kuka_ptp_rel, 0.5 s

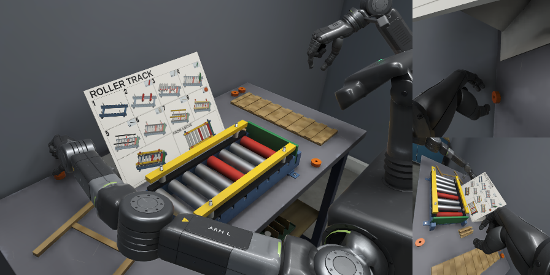R joints 130 75 -71 93 121 -90 -18, 447 -349 283, 11 13 -98, 64 75 17, 13, tips 15 27 125, 15 66 125, 7 43 74, -10 40 66, -21 39 59. L joints 108 29 -106 41 97 -22 -42, 848 325 50, 57 38 -73, -70 69 -19, 40, tips 15 -19 124, 24 -74 125, 6 -75 125, -10 -40 66, -22 -39 60. Torso joints 145. Base. Camera 1 607 693, 57 -60 -56, -72 -70 2

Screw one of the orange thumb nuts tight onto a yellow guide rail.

L: PTP_REL {A1 0.20, A2 0.03, A3 -0.32, A4 0.34, A5 -0.36, A6 0.06, A7 0.68}
L: GRIP(40.9)
